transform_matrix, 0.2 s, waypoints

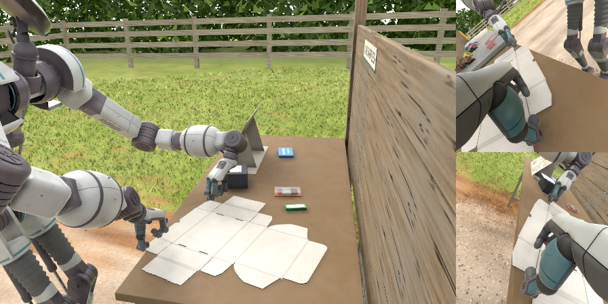R 469 -91 32, 3 6 -100, 42 90 6, 29, tips 24 24 133, 24 92 135, 9 54 93. L 638 255 27, -3 -6 -100, 42 91 -7, 28, tips 24 -25 134, 25 -92 135, 9 -55 93. Base. Camera 864 -1166 758, -11 93 -34, 99 11 -3
right matrix: -0.906 0.422 0.028 0.469 0.423 0.904 0.058 -0.091 0.000 0.064 -0.998 0.032; gripper: 0.029; thumb: 0.024 0.024 0.133; index: 0.024 0.092 0.135; middle: 0.009 0.054 0.093
left matrix: -0.907 0.420 -0.028 0.638 0.421 0.905 -0.062 0.255 -0.001 -0.068 -0.998 0.027; gripper: 0.028; thumb: 0.024 -0.025 0.134; index: 0.025 -0.092 0.135; middle: 0.009 -0.055 0.093
base: 0.000 0.000 0.000

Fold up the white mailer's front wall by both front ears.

right matrix: -0.906 0.422 0.027 0.469 0.423 0.904 0.058 -0.107 0.000 0.064 -0.998 0.015; thumb: 0.024 0.024 0.134; middle: 0.009 0.055 0.092
left matrix: -0.908 0.419 -0.028 0.635 0.420 0.906 -0.061 0.233 -0.001 -0.067 -0.998 0.009; gripper: 0.029; thumb: 0.024 -0.024 0.134
